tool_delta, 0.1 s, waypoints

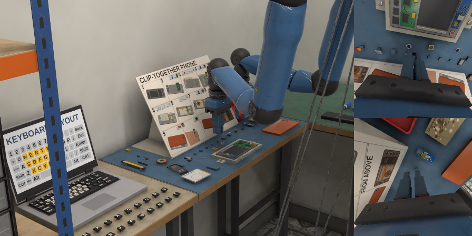R 225 646 1857, 1 100 0, 100 -1 0, 13. L 129 647 1706, 0 100 0, -63 0 -77, 8. Base. Camera 706, -1 33 94, 100 3 0

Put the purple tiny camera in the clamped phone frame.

R499500499 L572457506500500499497 B500500500
